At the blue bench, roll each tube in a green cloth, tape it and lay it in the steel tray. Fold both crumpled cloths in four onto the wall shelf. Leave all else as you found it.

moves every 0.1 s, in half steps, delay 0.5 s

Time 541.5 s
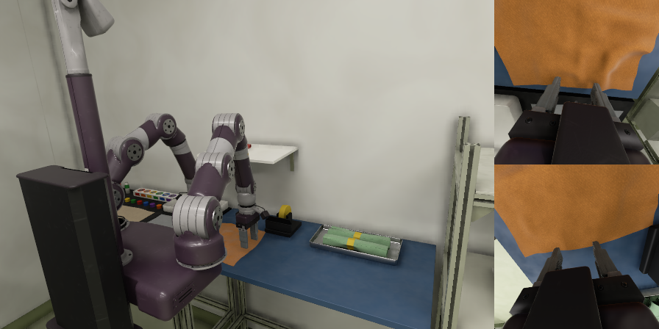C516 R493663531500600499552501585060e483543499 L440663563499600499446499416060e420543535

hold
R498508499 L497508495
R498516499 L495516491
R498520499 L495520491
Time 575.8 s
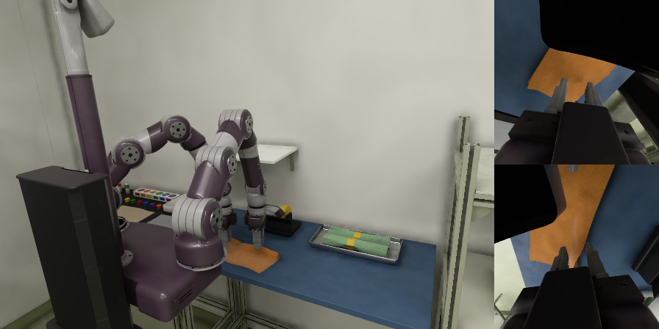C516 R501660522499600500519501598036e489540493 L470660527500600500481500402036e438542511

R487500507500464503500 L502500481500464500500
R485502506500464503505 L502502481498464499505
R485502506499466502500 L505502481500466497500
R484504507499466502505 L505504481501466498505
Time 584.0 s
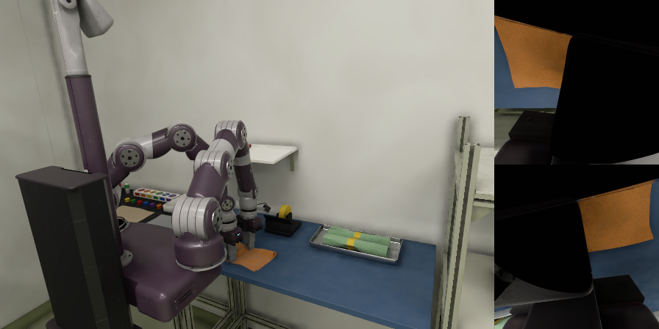C516 R492668531496600495426500568005e484549502 L475668513501600502574500433010e445548502

hold
hold
hold
hold
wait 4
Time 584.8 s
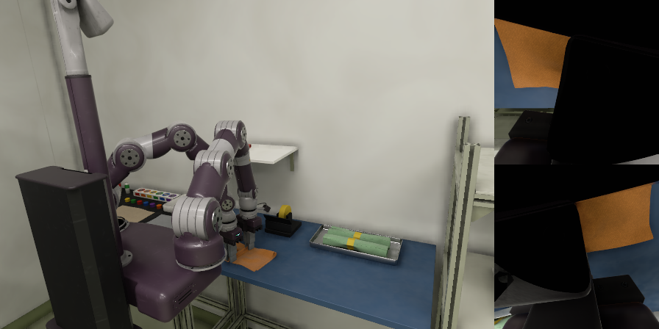C516 R492668531497600495426501568005e484549502 L475668513501600502574500433010e445548502

R498500499 L497500497500502500500
R500492497 L495494496
R498482496503502500500 L495482496501504498500
R497470495504504498500 L494470495501506498500
R496464492503506500500 L492466494501508498500
R496462492500508500500 L492464494501508498500
R499458489500512500500 L492458494500510500500
R498454486500516500500 L491454495500516500500
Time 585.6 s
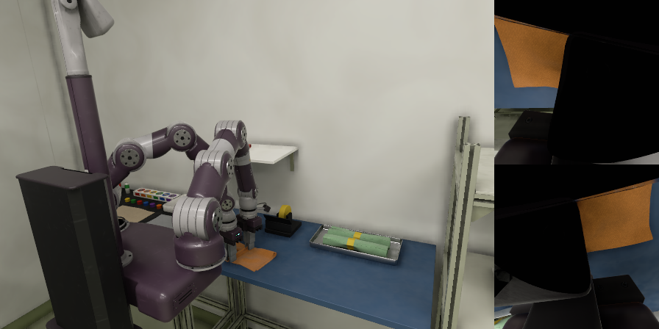C516 R492667531496600496426500568005e484548500 L475667513501600502574500432010e444546502

R499448482500522500500 L487450494500522500500
R500446477499528502500 L484446497500528500500
R500444474499534502500 L483446499499534502500
R502446476500536500500 L484448500500536503500
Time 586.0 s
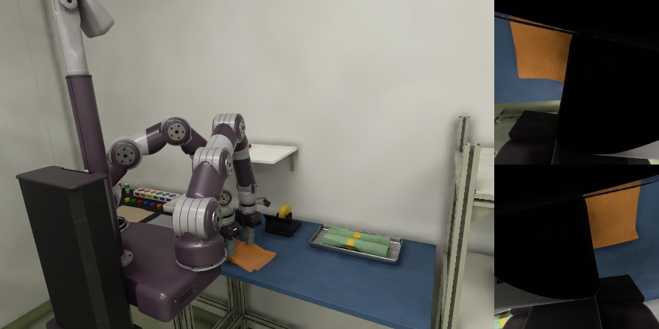C516 R492661529497600497429500571005e483543498 L474661512503600503570500429010e441542500

R502452476498536499500 L487452503502534501500
R502456478497536500500 L491456505500534500500
R502462478499534502500 L491464508500534500500
R502466481500534500500 L492468509500532500500
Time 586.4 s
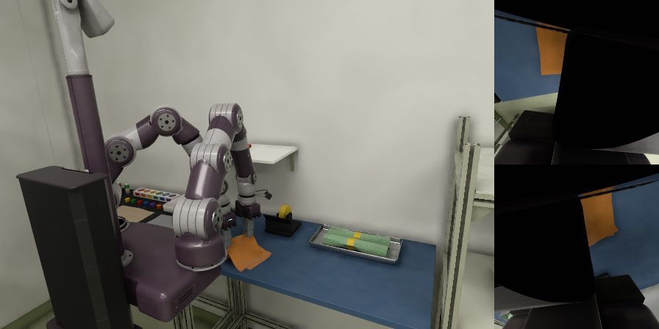C516 R492649525496600498443499582005e482532488 L471649511504600502555499417010e432531498

R501470480500536500500 L494470511502534501500
R501472480499536502500 L495472509502534501500
R499474479500536500500 L497474510500534500500
R498474480500536500500 L498472512500536500500
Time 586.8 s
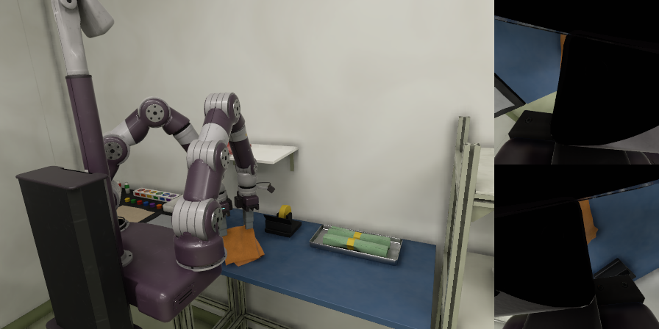C516 R493640521496600499464500593005e481526482 L469640512504600501535500406010e427527498

R498472483500534500500 L498472512500534500500
R497470482499534502500 L498472512500532500500
R495466483499532502500 L500468513500532500500
R496464486500530500500 L501464511502532501500
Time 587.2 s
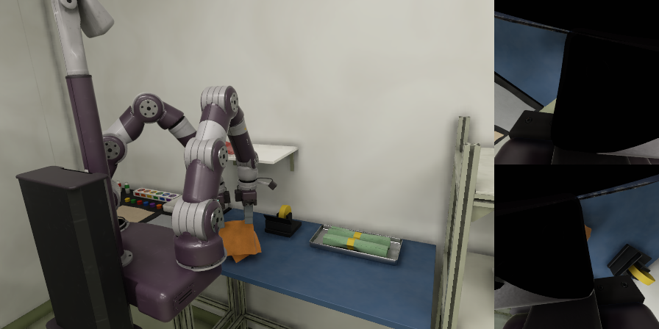C516 R494633516495600500492499600005e480520474 L468633514504600500507500400010e422523498

R494460485501528498500 L502458510504528498500
R494454488505528497500 L502454510507526498500
R494448488508526496500 L501450508508526496500
R492446488509524495500 L501448508511524496500
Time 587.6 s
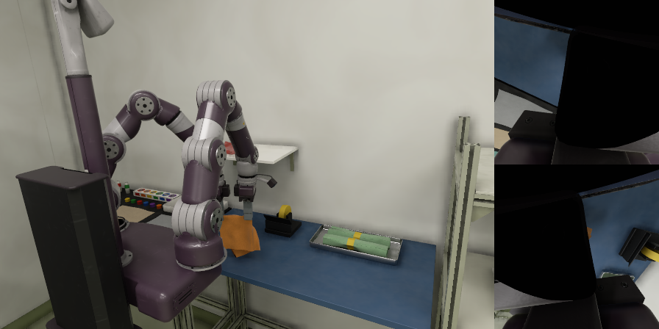C516 R493628513496600501515499599005e478517470 L468628517504600499485500401010e420521498

R493454492508520496500 L502456507511520496500
R495466493507514498500 L502466504508514496500
R498482496504508498500 L500482503
hold
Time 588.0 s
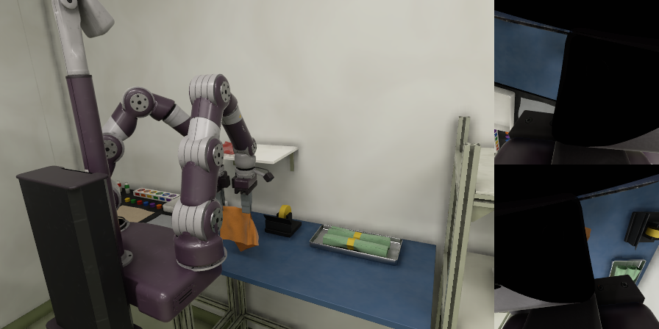C516 R493618510498600505538496592005e474512458 L469618520505600501461503408010e414518496

hold
hold
hold
hold
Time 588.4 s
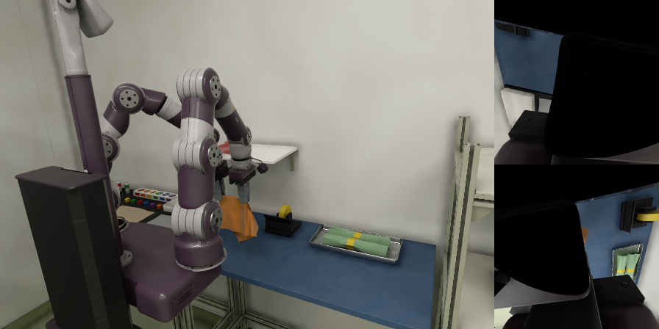C516 R492610508501599511549490587005e471510451 L470610521508599506450510414010e411515494

L498498499
hold
hold
hold
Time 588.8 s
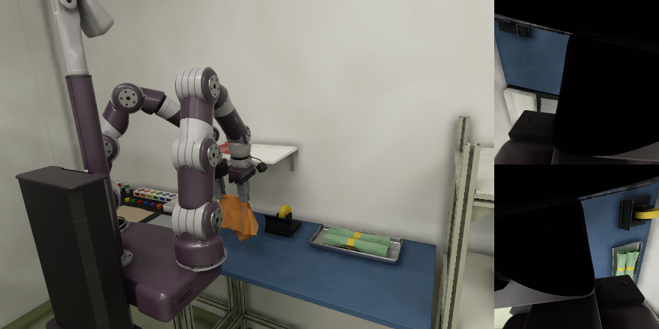C516 R492609508502599511550489586005e470510450 L470609521508599507450510414010e410515494

hold
hold
hold
hold
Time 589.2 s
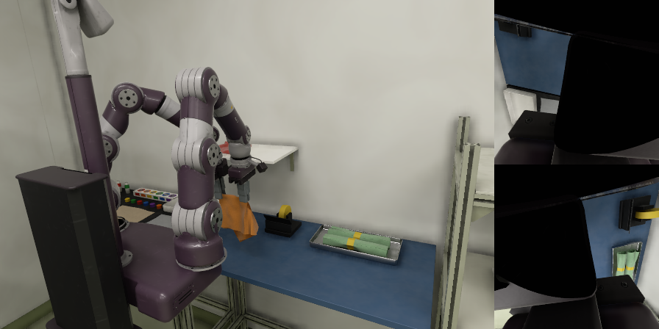C516 R492609508502599511550489586005e470510450 L470609521508599507450510414010e410515494

hold
hold
hold
hold
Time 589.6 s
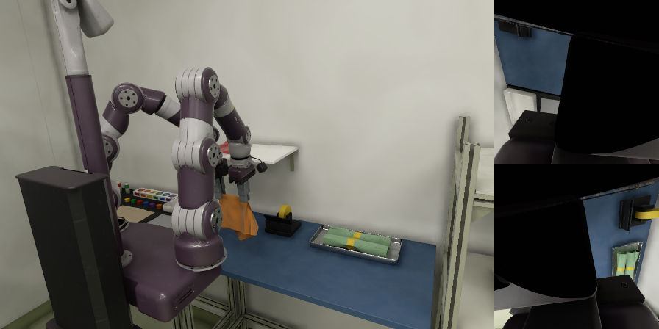C516 R492609508502599511550489586005e470510450 L470609521508599507450510414010e410515494

hold
hold
hold
hold
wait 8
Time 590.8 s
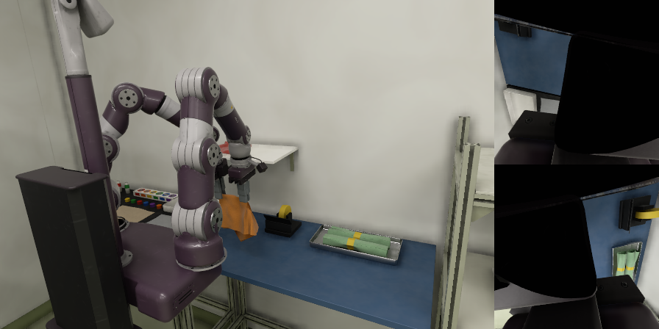C516 R492609508502599511550489586005e470510450 L470609521508599507450510414010e410515494

hold
hold
hold
hold
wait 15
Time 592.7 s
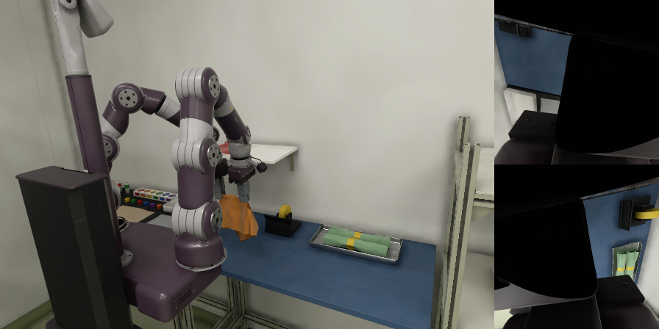C516 R492609508502599511550489586005e470510450 L470609521508599507450510414010e410515494

hold
hold
hold
hold
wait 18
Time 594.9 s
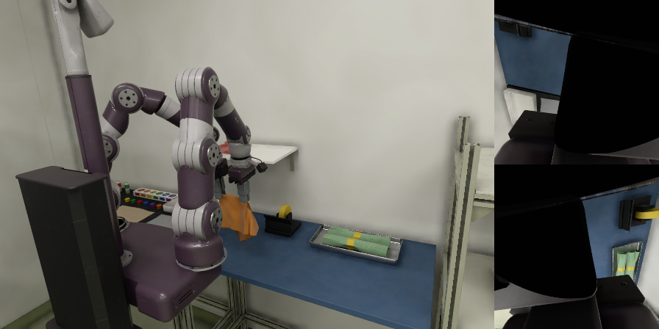C516 R492609508502599511550489586005e470510450 L470609521508599507450510414010e410515494

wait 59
R501500498498500496500 L503504497497502495500
R505502497495502493500 L507512495493502489500
R508502496493502489500 L512520494488502483500
R511504496491502485500 L519526492483502476500
R514504496489502481500 L520528491480502474500
R514504496489504481500 L520528491483502473500
R514504496491504482500 L520526491483502473500
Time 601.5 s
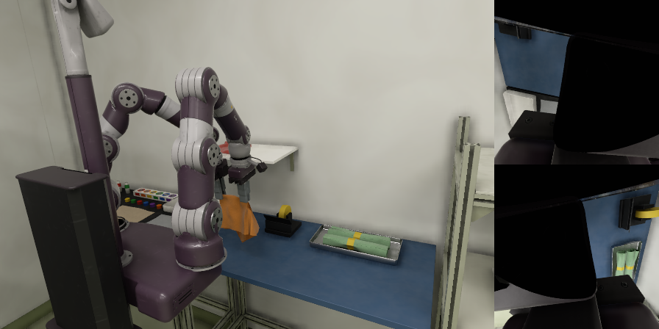C516 R492609508504599510550489586005e470510451 L470610521511599505449510414010e410515494

R515506494491502482500 L523526490480502474500
R515506494489502481500 L524526489480502474500
R513506493489502481500 L526526490483502473500
R512504494489502481500 L526524490483500473500
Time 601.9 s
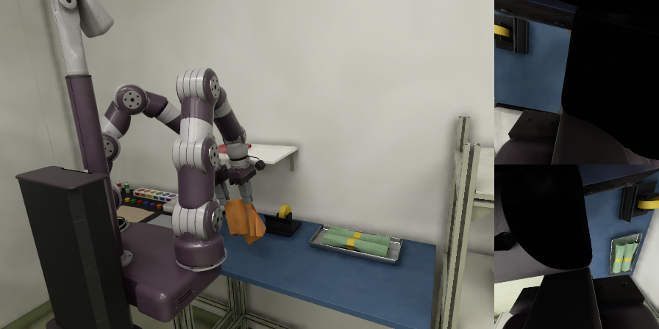C516 R495611507516599502550490586005e470510454 L475617519529595491449507414010e411517498

R512504494488502483500 L526522487480500474500
R513504493488504483500 L528522487481500472500
R515506494491502482500 L530522488483500473500
R515506494491502482500 L530520485483500473500
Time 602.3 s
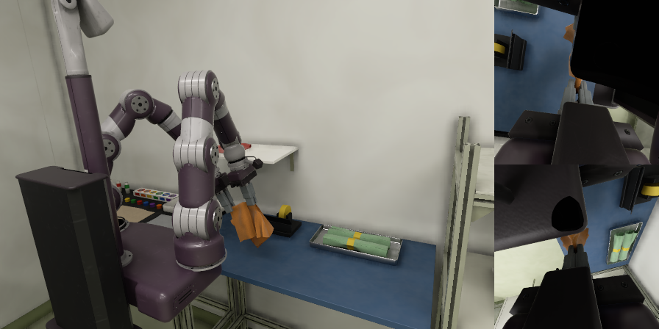C516 R498612507527596496550490586005e470511457 L479622517543588480449505414010e413521502

R513504493491502482500 L530518485482500475500
R509502495491502485500 L524514489485500477500
R505502497493502489500 L518510491488500483500
R503500497
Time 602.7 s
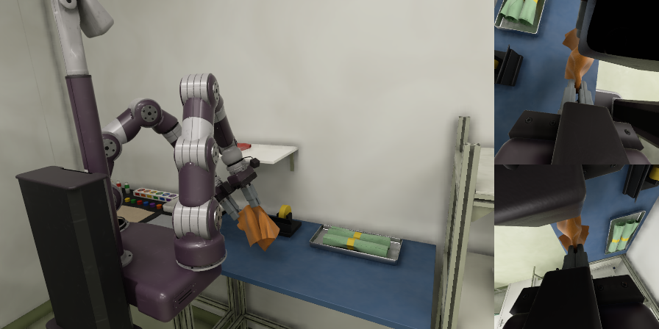C516 R502613506539591487550490586005e469513462 L485628515558575468450503414010e417528508

R500500497500500497500
R500498497
L500498497
hold
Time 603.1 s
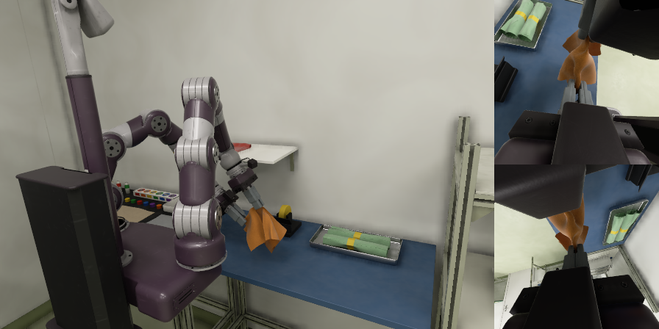C516 R505614505549585481550490586005e469515467 L491632513569561460450501414010e421538513

hold
hold
hold
hold
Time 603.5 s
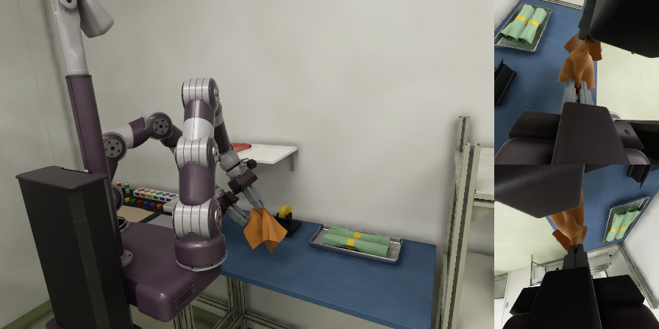C516 R505615505551584481550490586005e468516469 L492632512570558459450500414010e422540514

hold
hold
hold
hold
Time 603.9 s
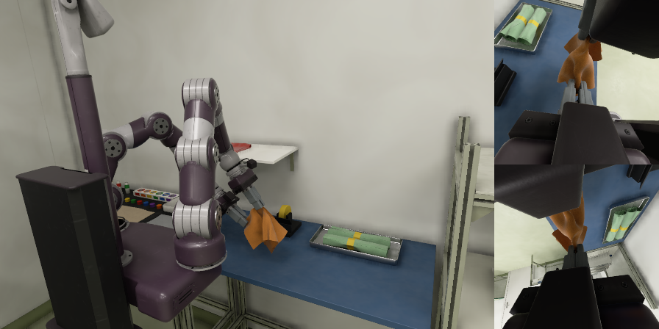C516 R505615505551584480550490586005e468516469 L492632512570558459450500414010e422540514

hold
hold
hold
hold
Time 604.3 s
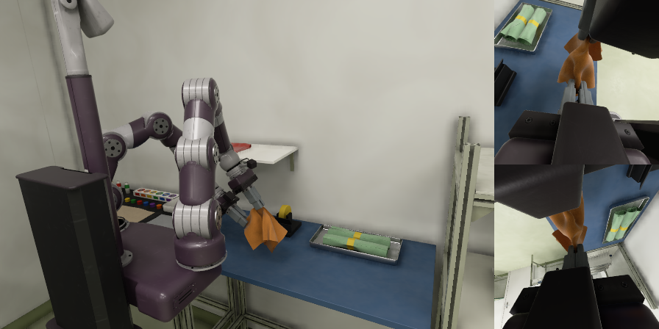C516 R505615505551584480550490586005e468516469 L492632512570558459450500414010e422540514

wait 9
R498496499 L498498499
R498488499e500490503 L498490499e505488504
R498476499e500476503 L498476499e505474504
R498462499e500462503 L498462499e503462503
R497452497e500454500 L498450499e500454500
R497442497e499450494 L498440499e497446497
R500444497e499452494 L498444499e497450497
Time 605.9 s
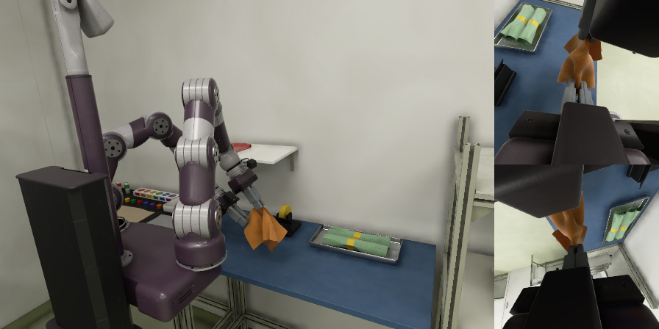C516 R505614505551584480550490586005e468516469 L492632512570558459450500414010e422540514

R500448497e501454498 L500450497e498454499
R498454499e500456503 L500456497e502458501
R498456499e500456503 L498456499e502456501
R498456499e500456503 L498454499e502456501
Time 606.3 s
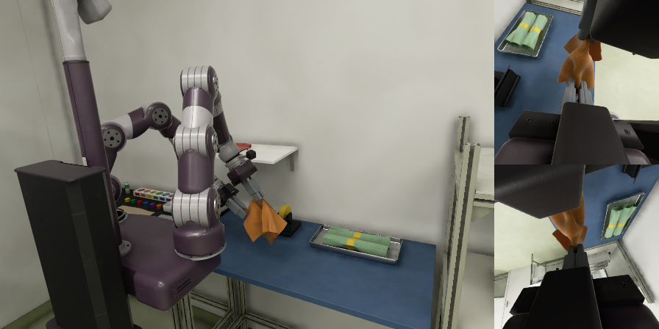C516 R505605505551584481550490586005e468508468 L492623512570558459450500414010e423532514

R498454499e502456501 L498454499e502456501
R498454499e502456501 L498454499e502456501
R498458499e500458503 L498458499e502460501
R498466499e501460508 L498468499e505466504
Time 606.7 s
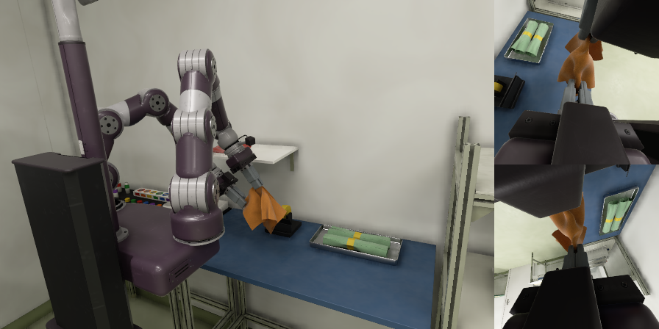C516 R505595505551584480550490586005e468498468 L492613512570558459450500414010e422521514

R498480499e501476508 L498482499e505480504
L498492499
hold
hold
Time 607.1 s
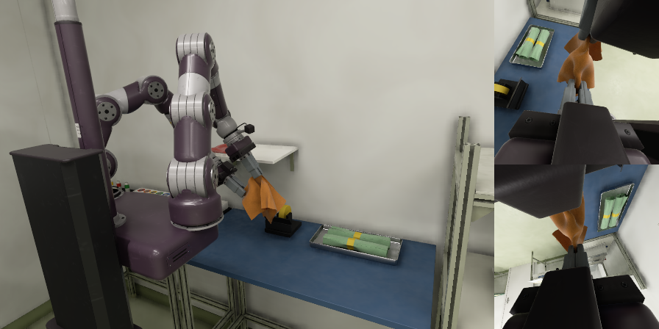C516 R505585505551584481550490586005e468489468 L492603512570558459450500414010e422512514

hold
hold
hold
hold
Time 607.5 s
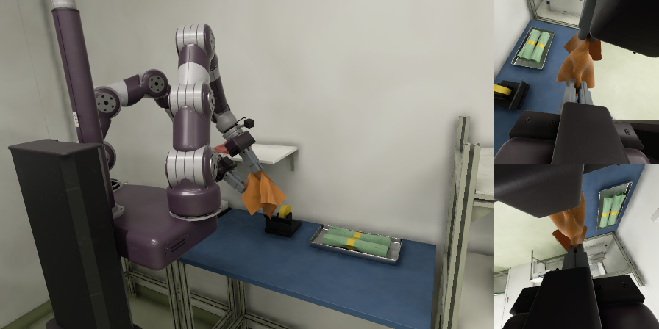C516 R505582505551584480550490586005e469483469 L492600512570558459450500414010e423507514

R500498497500500500512
hold
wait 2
R498498499500500500525
R498498499500500503500 L498498499502500501500
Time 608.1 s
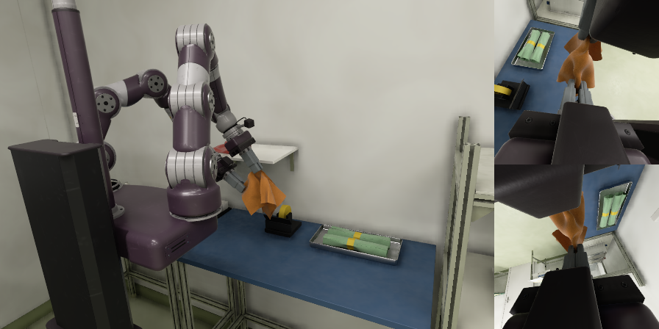C516 R505582505551584480550490586005e468483469 L492600512570558459450500414010e423507514

R498498499502500507504 L496498499503500505500
R506492492504498514500 L490494500509500515500
R517484483507498523505 L482486503516500525500
R527476473509498530500 L475476506518500532500
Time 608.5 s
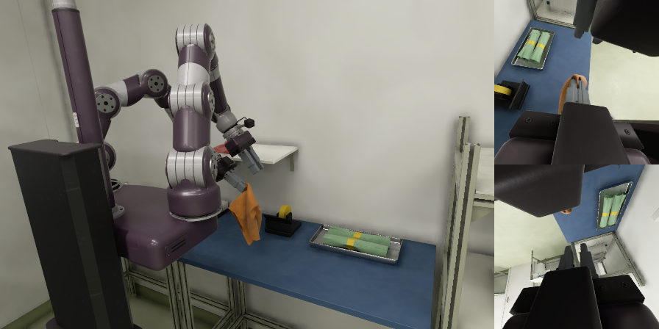C516 R505582505551584480550490586031e469483469 L492600512570558459450500414003e423507514

R536472468509498530504 L470468509518500532500
R536474468509498530500 L467466512518500532500
R531482474509500530500 L465470515518500532500
R523494480511498532500 L465474515516496531500
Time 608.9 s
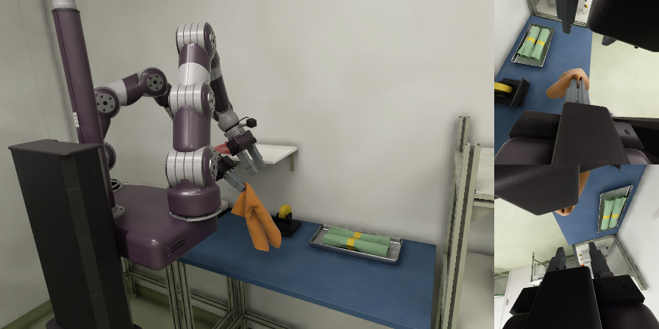C516 R506582505546587482550491586046e470482467 L491600513567563461450500414003e422505513

R517502483515498530500 L465476515515494530500
R513510484517500529500 L463476514515492530500
R513516484519500531503 L463476514515490530500
R511522486519500531500 L462476513513490528500
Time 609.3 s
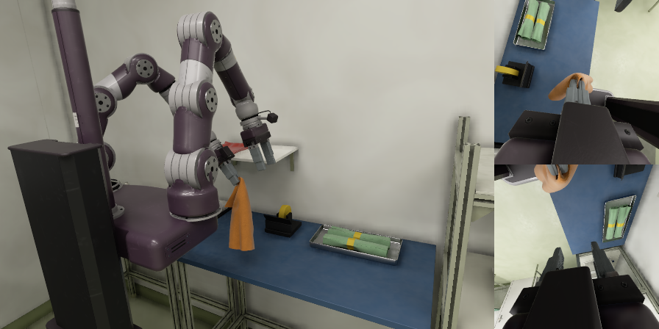C516 R513577498525596488551497586055e474479456 L485594515551581471450500414003e418494507

R508528486519500531500 L462478516513490528500
R506536487519498531500 L458478517513490528500
R504540488519498531500 L458478517513490528500
R502536491516500525500 L463480514511492527500
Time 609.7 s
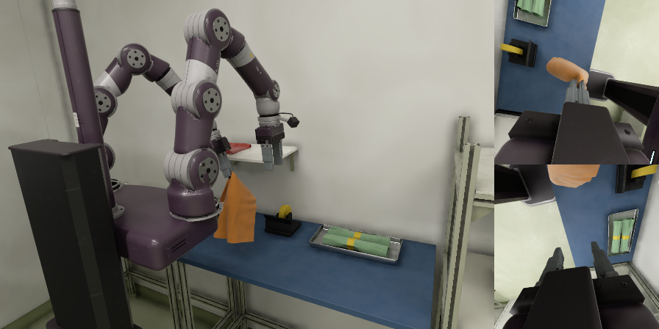C516 R518578494499600500551500586055e481479453 L477588519531594484454500411003e414487501

R498530493513500518503 L470486512509494520500
R498518496508500509500 L479492506506496512500
hold
R496500499500500500500
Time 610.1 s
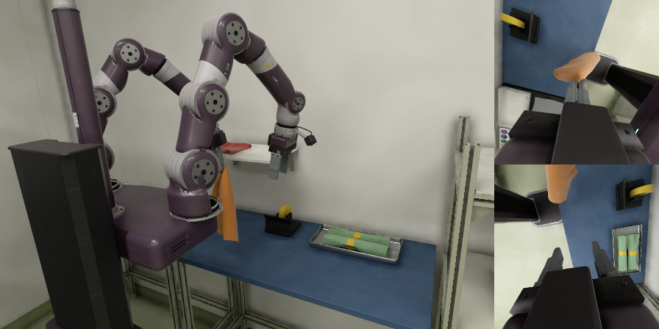C516 R520584492478597512551500586058e490482454 L471584522515599493460500408003e413485499

R496498499
L497498500
hold
hold
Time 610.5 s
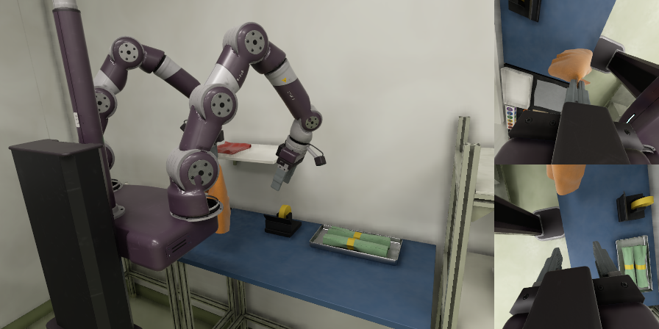C516 R520591491464591522550500586061e500487455 L465581524501600500465500406003e413484498

hold
hold
hold
R494498498 L496498499
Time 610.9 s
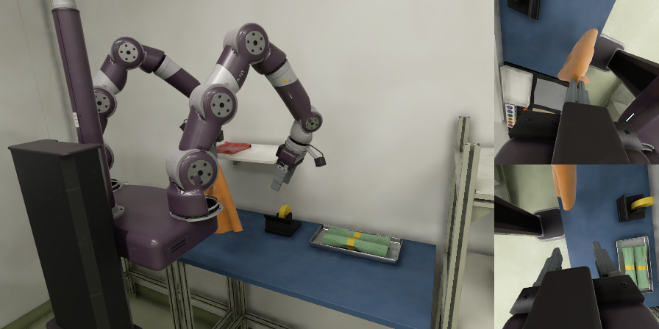C516 R520591491464591522550500586061e500487455 L465581525500600500465500406003e413484498

L494498501
hold
hold
hold
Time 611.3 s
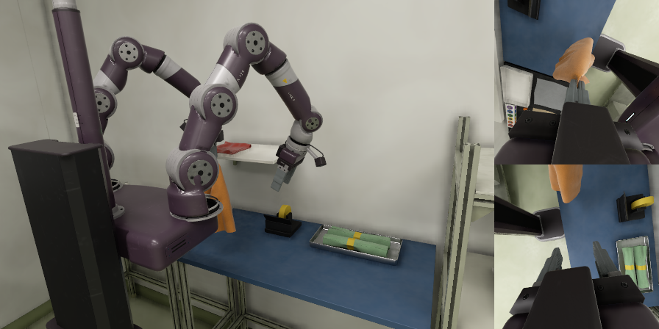C516 R520591491464591522550500586061e500487455 L465581525500600500465500406003e413484498

hold
hold
hold
hold
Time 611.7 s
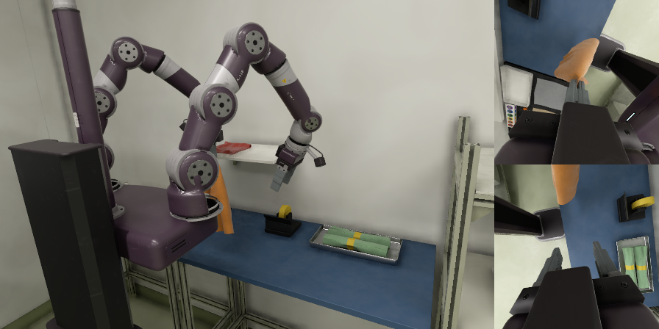C516 R520591490464591522550500586061e500487455 L464581525500600500465500406003e413484498

hold
hold
hold
hold
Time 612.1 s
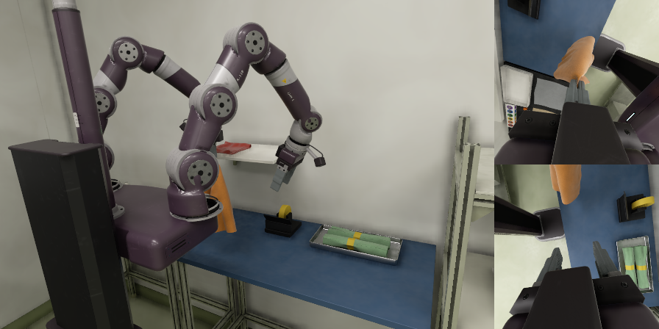C516 R520591491464591522550500586061e500487455 L464581525500600500465500406003e413484498

hold
hold
hold
hold
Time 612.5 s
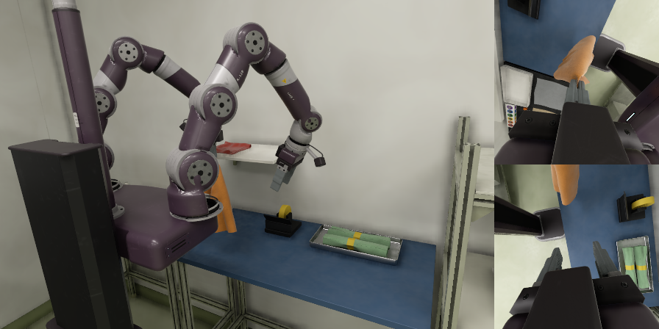C516 R520591491464591522550500586061e500487455 L464581525500600500465500406003e413484498

hold
hold
hold
hold
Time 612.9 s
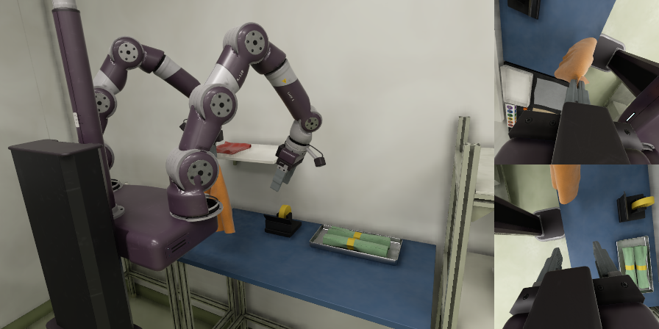C516 R520591491464591522550500586061e500487455 L464581525500600500465500406003e413484498

hold
hold
hold
hold
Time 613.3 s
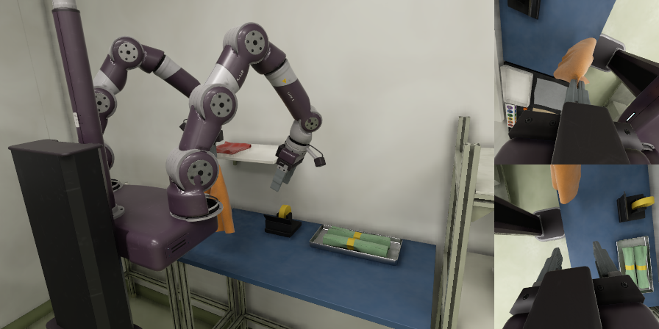C516 R520591491464591522550500586061e500487455 L464581525500600500465500406003e413484498

hold
hold
hold
hold
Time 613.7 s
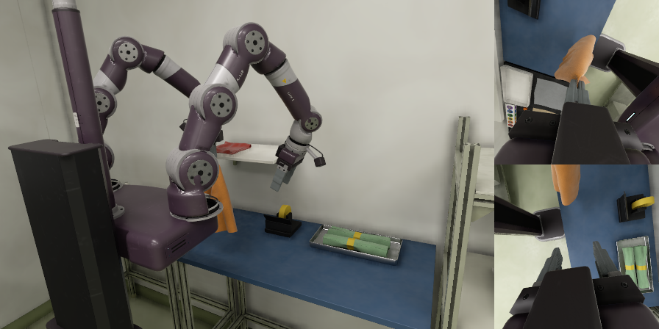C516 R520591491464591522550500586061e500487455 L464581525500600500465500406003e413484498

hold
hold
hold
hold
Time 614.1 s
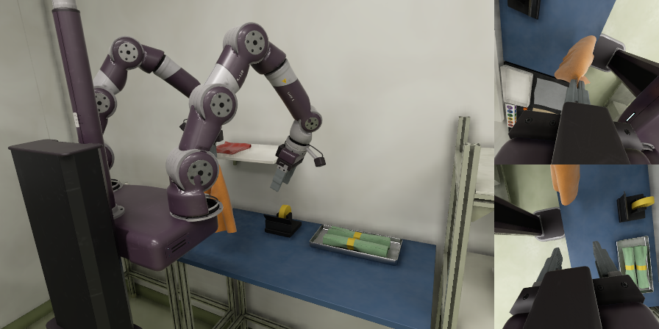C516 R520591491464591522550500586061e500487455 L464581525500600500465500406003e413484498

hold
hold
hold
hold
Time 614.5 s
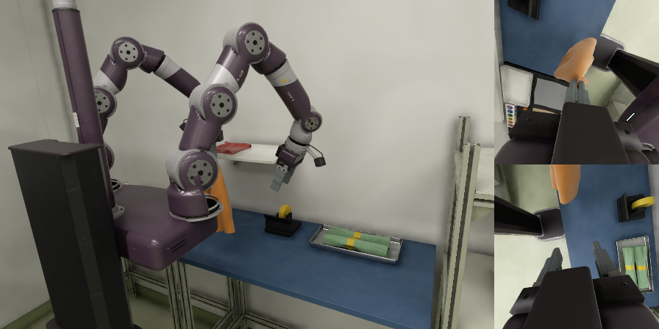C516 R520591491464591522550500586061e500487455 L464581525500600500465500406003e413484498

hold
hold
hold
hold
hold
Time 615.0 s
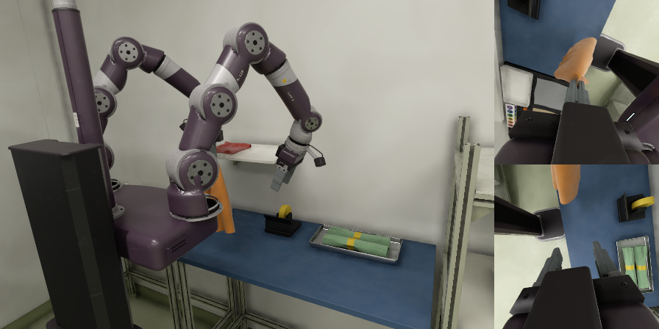C516 R520591491464591522550500586061e500487455 L464581525500600500465500406003e413484498

hold
hold
hold
hold
